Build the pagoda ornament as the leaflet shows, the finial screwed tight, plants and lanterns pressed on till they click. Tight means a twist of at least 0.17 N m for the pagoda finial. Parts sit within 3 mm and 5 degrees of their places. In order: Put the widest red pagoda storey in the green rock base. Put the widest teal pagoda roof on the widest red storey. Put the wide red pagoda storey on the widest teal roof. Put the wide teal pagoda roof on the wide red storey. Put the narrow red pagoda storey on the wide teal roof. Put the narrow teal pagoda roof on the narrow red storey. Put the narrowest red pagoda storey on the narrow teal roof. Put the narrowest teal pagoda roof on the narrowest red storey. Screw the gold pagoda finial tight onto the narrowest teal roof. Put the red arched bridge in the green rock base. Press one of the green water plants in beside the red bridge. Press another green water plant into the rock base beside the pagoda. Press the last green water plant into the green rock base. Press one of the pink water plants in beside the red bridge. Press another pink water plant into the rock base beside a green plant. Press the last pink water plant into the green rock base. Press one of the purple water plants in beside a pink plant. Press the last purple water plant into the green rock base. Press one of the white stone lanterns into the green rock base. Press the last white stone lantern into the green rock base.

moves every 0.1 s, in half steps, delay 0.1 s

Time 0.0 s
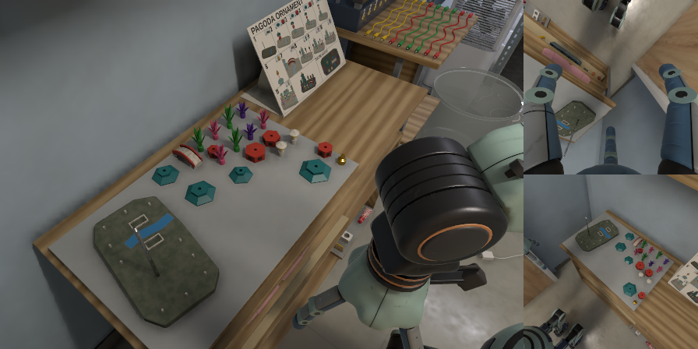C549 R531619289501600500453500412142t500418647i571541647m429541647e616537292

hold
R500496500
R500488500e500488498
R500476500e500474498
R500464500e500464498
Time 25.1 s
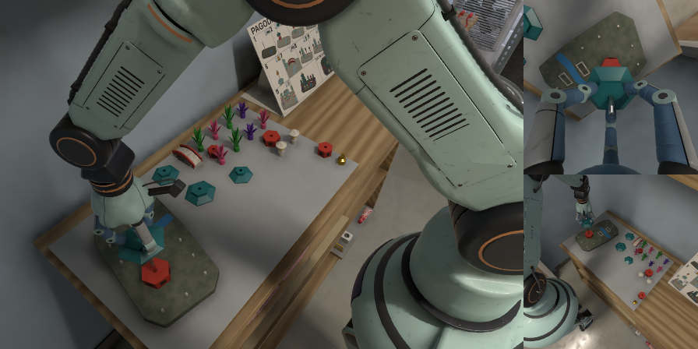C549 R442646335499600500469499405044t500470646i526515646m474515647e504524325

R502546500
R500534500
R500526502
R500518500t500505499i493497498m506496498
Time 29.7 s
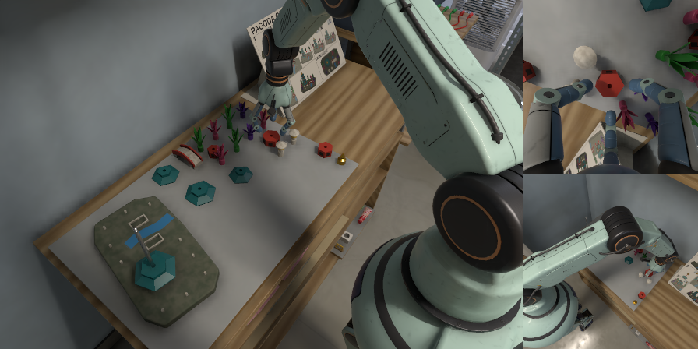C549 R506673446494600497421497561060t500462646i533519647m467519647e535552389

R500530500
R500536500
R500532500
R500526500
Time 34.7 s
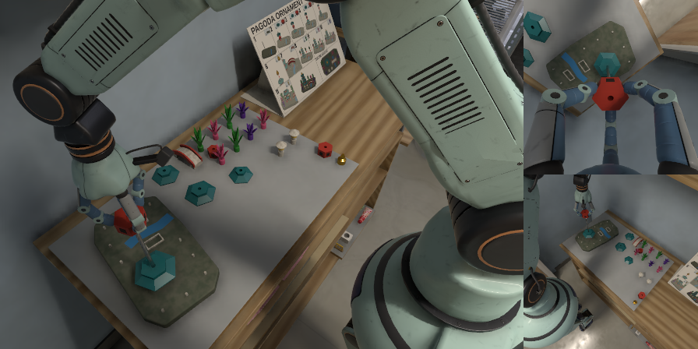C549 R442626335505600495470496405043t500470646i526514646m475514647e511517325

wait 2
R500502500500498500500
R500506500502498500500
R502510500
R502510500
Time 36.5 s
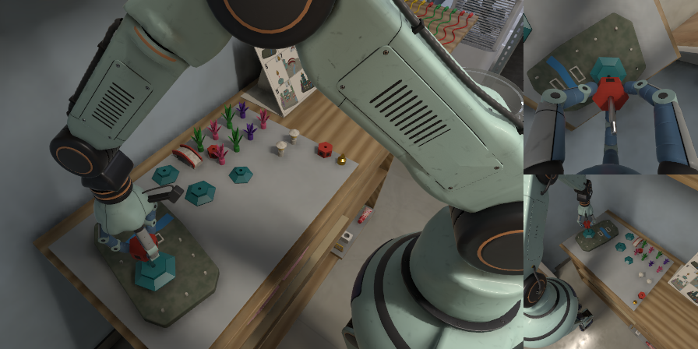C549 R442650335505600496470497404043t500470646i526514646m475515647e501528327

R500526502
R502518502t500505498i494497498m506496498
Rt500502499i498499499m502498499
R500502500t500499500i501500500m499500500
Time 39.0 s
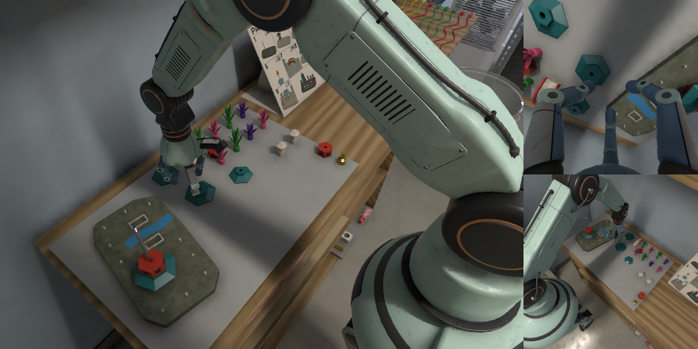C549 R456664388501600498445499417052t500466647i529517646m471516646e505539355

R507532527
R501522508502500500500
R500512500
R500506498
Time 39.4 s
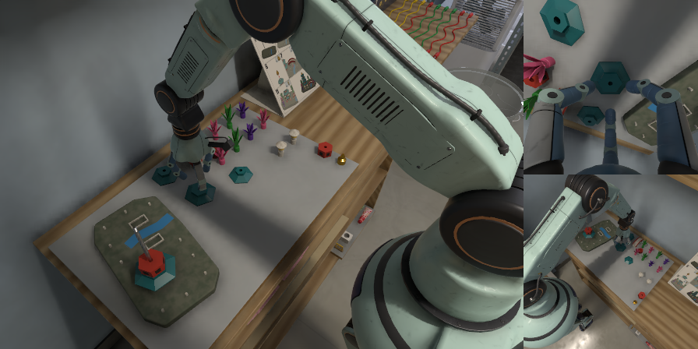C549 R458672395500600499442500419052t500466646i530517646m471516646e505545361

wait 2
R500500500
hold
R500502500
R500508500
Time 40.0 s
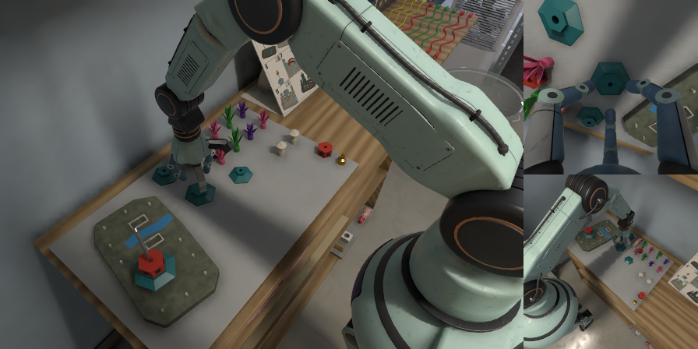C549 R458672395500600500442500419052t500466646i530517646m471516646e505545361

R502518502
R502530502
R500536500
R500534500
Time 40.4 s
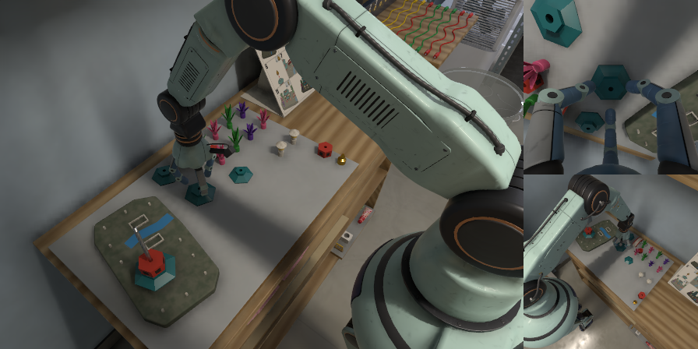C549 R458678395500600499442500419052t500466646i530517646m471516646e503549362

R500526500
R500518500
R500508500
R500502500
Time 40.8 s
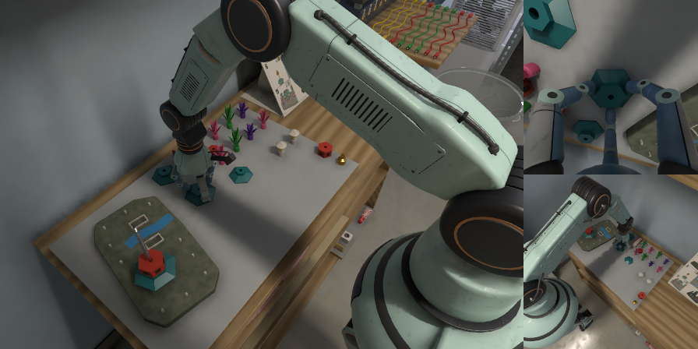C549 R458682395500600500442500419052t500466646i530517646m471516646e502552363

Rt500505500i496498500m504498500
hold
Rt500505500i496498500m504498500
Rt500505500i496498500m504498500
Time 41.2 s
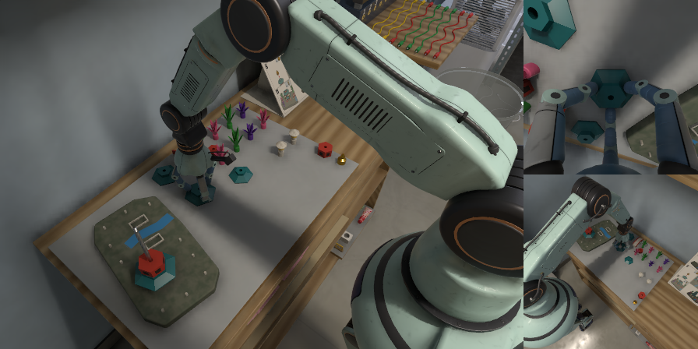C549 R458682395500600500442500419044t500471646i526515646m474515646e502552363

Rt500505500i496498500m504498500
Rt500505500i496498500m504498500
Rt500499500i499500500m499500500
Rt500505498i494497498m506496498
Rt500510496i488493495m513493495
Rm513493495
hold
R500496500t500508497i490494496m510494496
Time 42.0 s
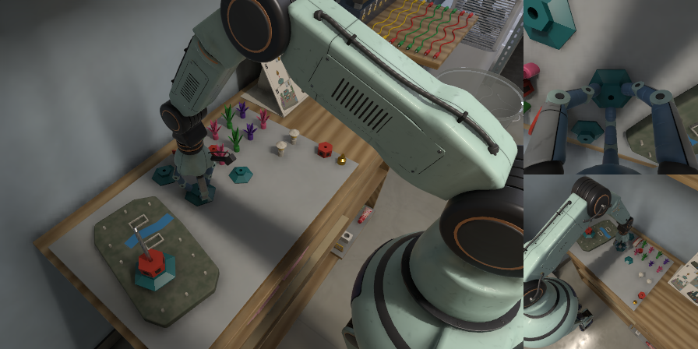C549 R458682395500600500442500419036t500475646i523513646m477513647e502552363

R500472500t500507497i492495496m509495496
R500444498500498500500t500506498i493496497m508495497
R497416490500496500500m507495497
R494396477500492500500m508495497
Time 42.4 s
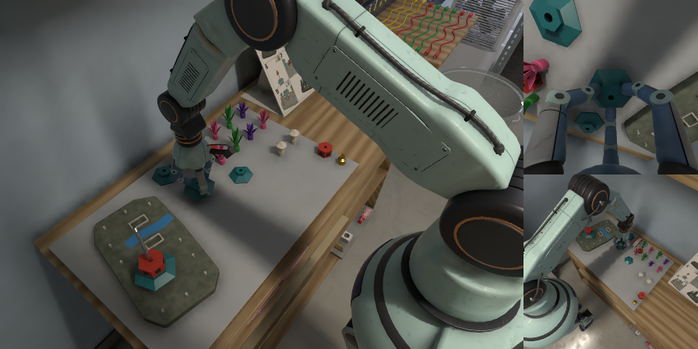C549 R458671395500600500443500418036t500475646i523513646m477513646e505544360

R490390461500490500500t500507498i492496497
R488392446500488500500i492495497m509495496
R483400434498486498500
R478406421498484498500
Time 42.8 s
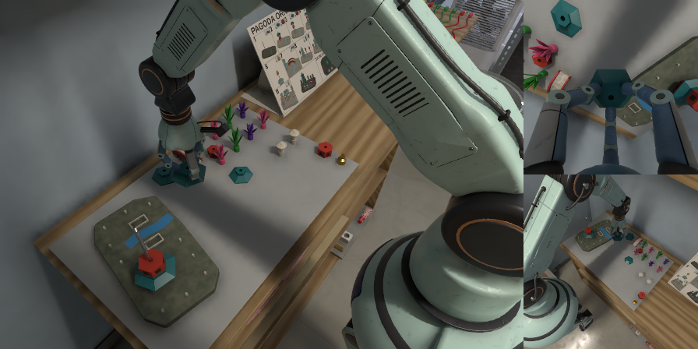C549 R455648384500600500451500413036t500475647i523513646m477513646e511528349

R476418409500484500500i492496497m508495497
R475428401500486500500
R473436396498486498500
R472446392498486498500
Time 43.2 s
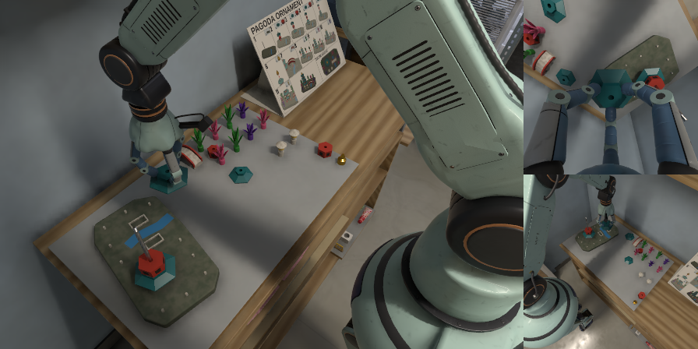C549 R450633366500600501460501408036t500475647i523513646m477513646e514519339

R472458392498488500500
R473468394498488500500
R477484413498492500500m507495497
R482496430498494500500
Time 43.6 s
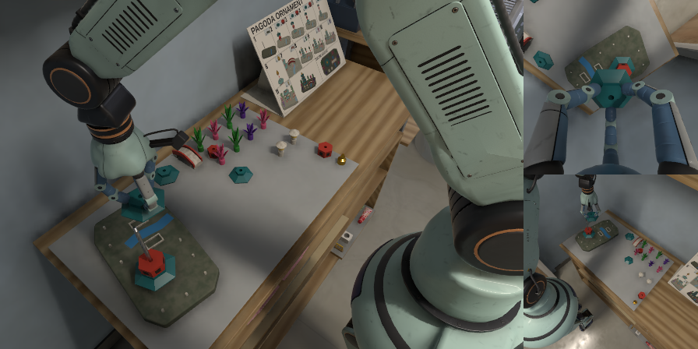C549 R444625343500600501468501405036t500475647i523513646m477513646e515515327

R490506461
R496510483
R498510496
hold
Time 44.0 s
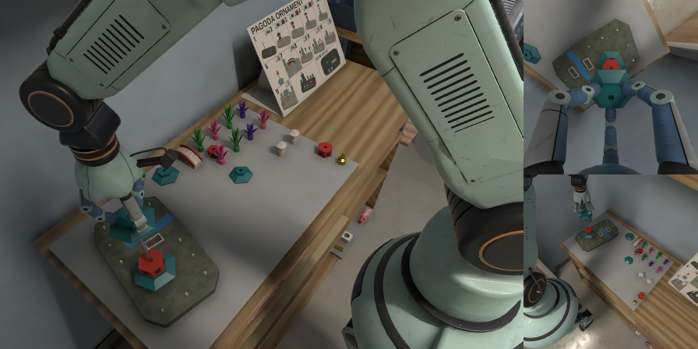C549 R442626335500600500470500405036t500475647i523513646m477513646e514515323

R500502500
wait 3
R500502500
R500506502
R500508502502498502500
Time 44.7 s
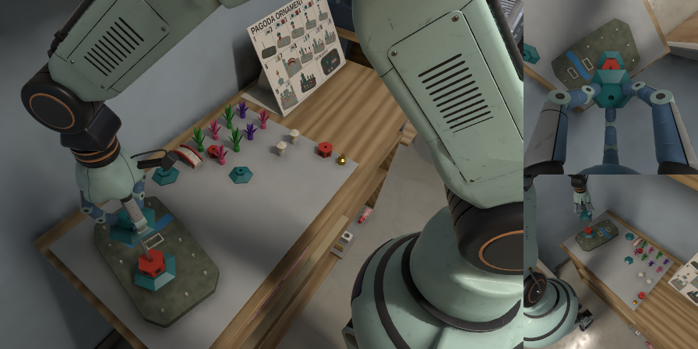C549 R442627335500600500470500405036t500475647i523513646m477513646e513515324

R500510500
R500512500500500500500
R500514500
R500516500
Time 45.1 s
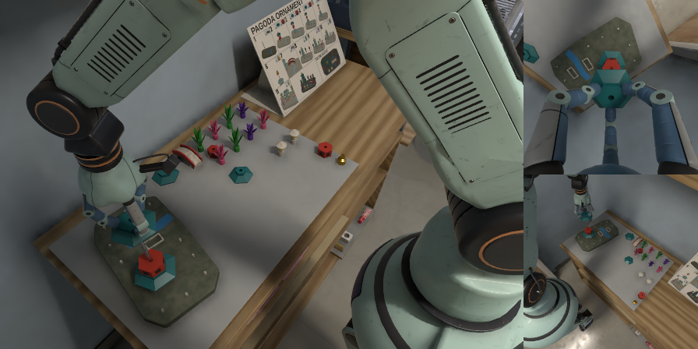C549 R442630335500600500471500404036t500475647i523513646m477513646e512516324

R500522500
R500534500
R500544500
R500556500
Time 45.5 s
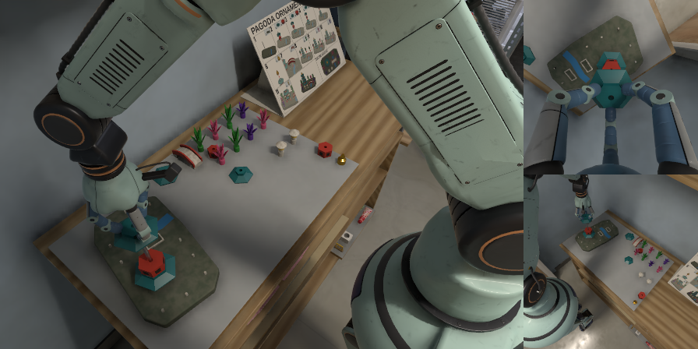C549 R442636335500600500471500404036t500475647i523513646m476513646e509519324

R500562500
R500560500
R500554500
R500544500
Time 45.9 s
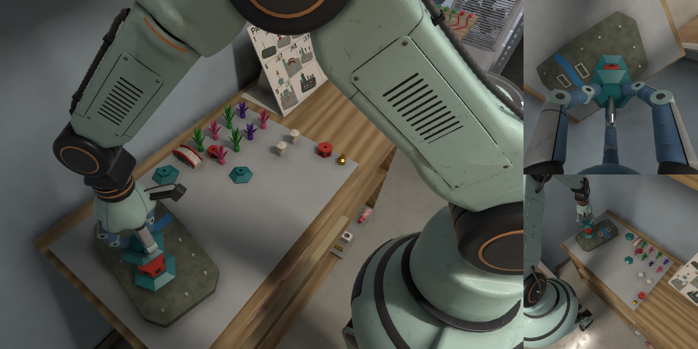C549 R442649335500600500471500404036t500475647i523513646m476513646e503526326

R500536500
R502526500
R500518500t500505498i495496498m506496498
R500508500t500502499i498499499m502498499
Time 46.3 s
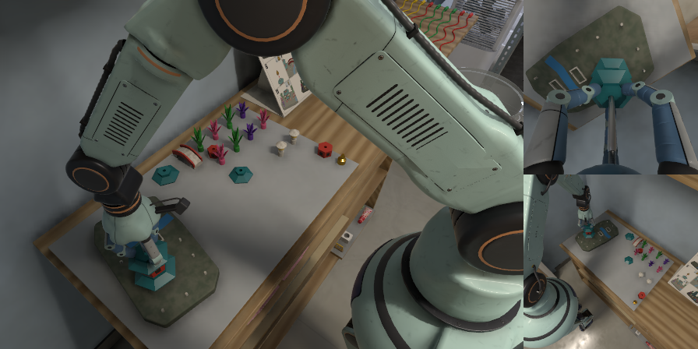C549 R442656335500600500471500404036t500475647i523513646m476514646e500529326

Rt500499500i501501500m499501500
Rt500497500i503502500m497502500
Rt500495500i504502500m496502500
Rt500492500i505503500m495503500
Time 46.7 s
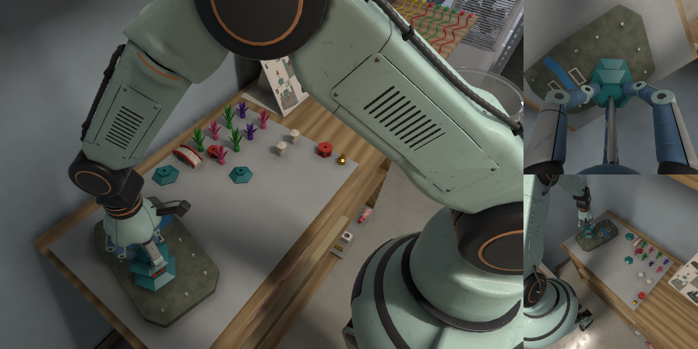C549 R442657335500600500471500404040t500473647i524514646m475515647e500529326

Rt500494500m497502500
Rt500497500
hold
hold
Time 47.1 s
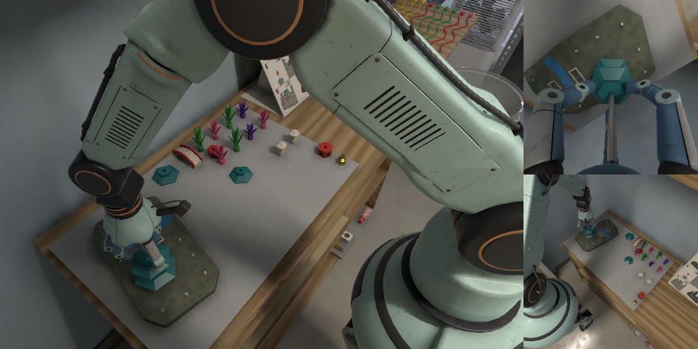C549 R442657335500600500471500404052t500466647i529517646m471517647e500529326

R503480506500502500500
R508462517500504500500
R523464543500510500500
R539474571500516500500
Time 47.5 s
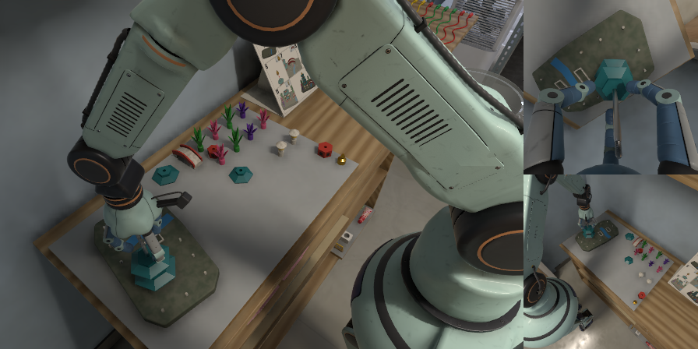C549 R444652338500600500468500405052t500466647i529517646m471517647e502527327

R552482592500522500500
R563490601500528500500
R573496605500532498500
R575500603500534498500
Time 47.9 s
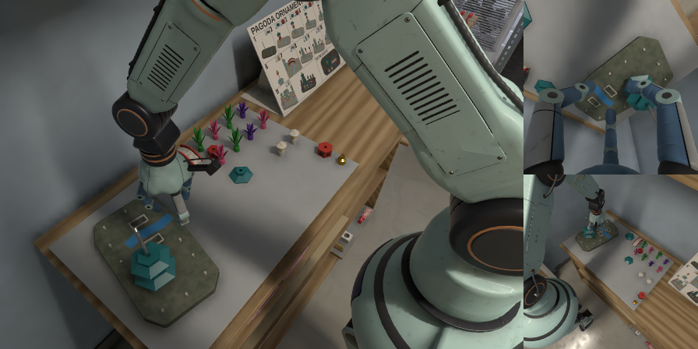C549 R456648358499600500451499413052t500466647i529517646m471517647e510521336

R579504601500538500500
R582506599500542500500
R584508594500542498500
R587512592502542498500
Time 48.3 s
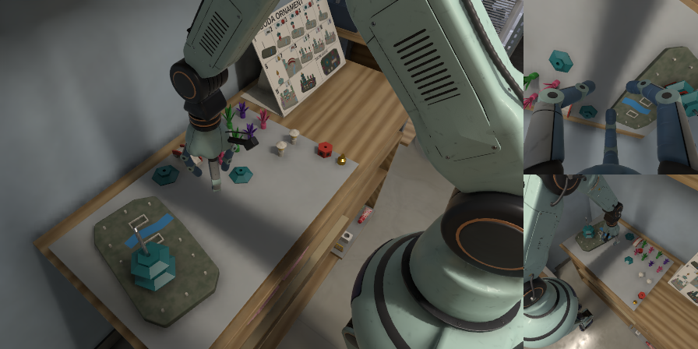C549 R474649380499600499427499431052t500466647i529517646m471517647e519520347

R589514590502544498500
R593516587500544498500
R595516585500542498500
R598518583500542498500
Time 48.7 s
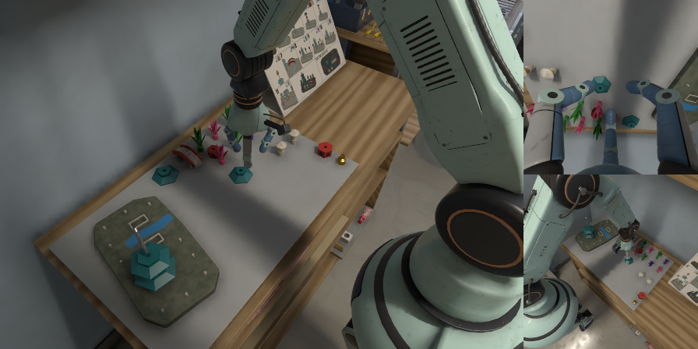C549 R494653400500600499409499459052t500466647i529517646m471517647e527520358

R598520577502542498500
R600524575502542498500
R603526574500538500500
R605528570500534500500
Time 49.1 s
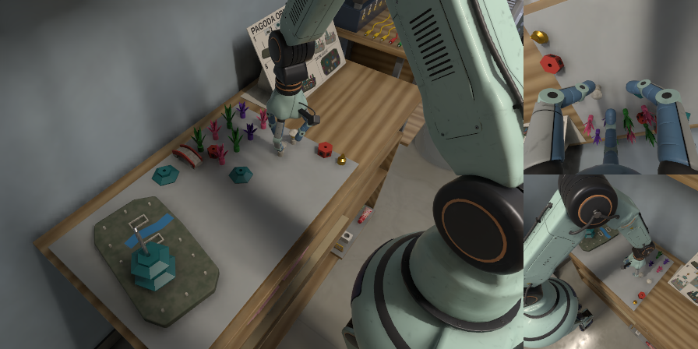C549 R519658419499600499400499492052t500466647i529517646m471517647e540525372

R606532564502532498500
R601536555502528498500
R584542543500522498500
R561542531500514498500
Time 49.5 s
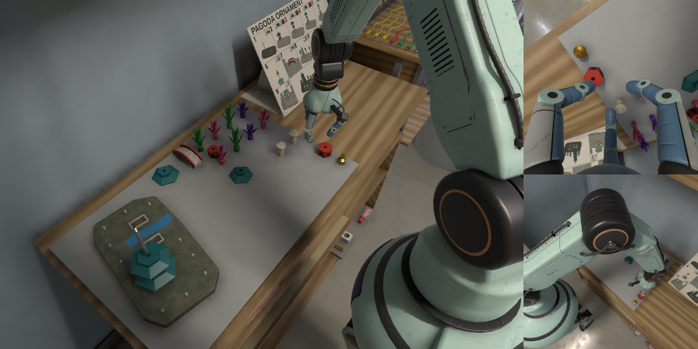C549 R540666431499600499401500514052t500466647i529517646m471517647e550532383

R534536516502508498500
R511526505
R500516500
R498508500
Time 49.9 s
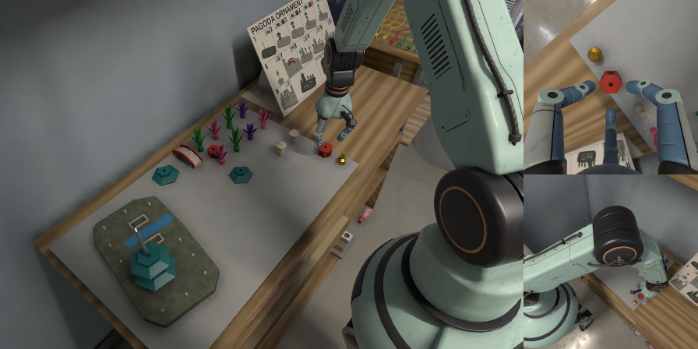C549 R545672433500600499401500517052t500466647i529517646m471517647e552536386

R500502500500500500500
hold
hold
hold
R498508498
